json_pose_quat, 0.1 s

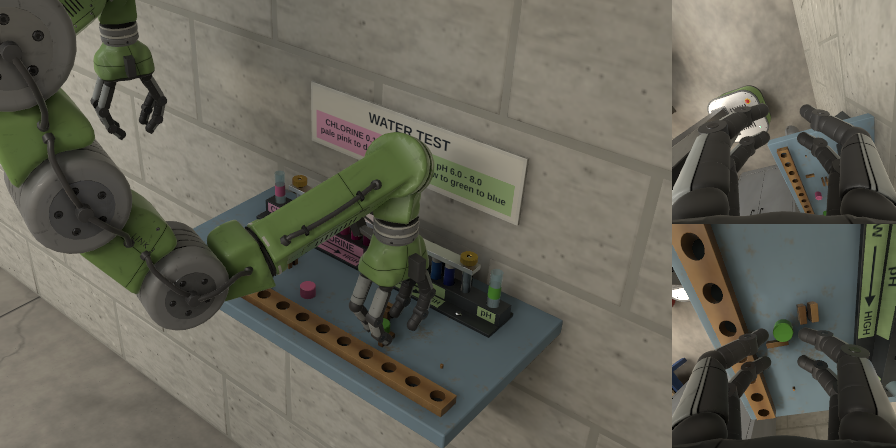R 497 -326 30, 0 0 -100, 99 -17 0, 32, tips 19 -24 147, 18 24 147, -18 24 147, -18 -24 147. L 494 243 155, 0 0 -100, 94 -34 0, 34, tips 19 25 147, 18 -25 147, -18 -25 147, -18 25 147. Base. Camera -230 -861 770, 63 56 -54, 66 -75 1
{"right": {"position": [0.497, -0.326, 0.030], "rotation": [0.000, 0.765, 0.645, 0.001], "gripper": 0.032, "thumb": [0.019, -0.024, 0.147], "index": [0.018, 0.024, 0.147], "middle": [-0.018, 0.024, 0.147], "ring": [-0.018, -0.024, 0.147]}, "left": {"position": [0.494, 0.243, 0.155], "rotation": [0.000, -0.818, -0.575, 0.001], "gripper": 0.034, "thumb": [0.019, 0.025, 0.147], "index": [0.018, -0.025, 0.147], "middle": [-0.018, -0.025, 0.147], "ring": [-0.018, 0.025, 0.147]}, "base": [0.000, 0.000, 0.000]}

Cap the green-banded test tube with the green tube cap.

{"right": {"position": [0.497, -0.327, 0.019], "rotation": [0.001, 0.765, 0.644, 0.001]}, "left": {"middle": [-0.018, -0.024, 0.147]}}
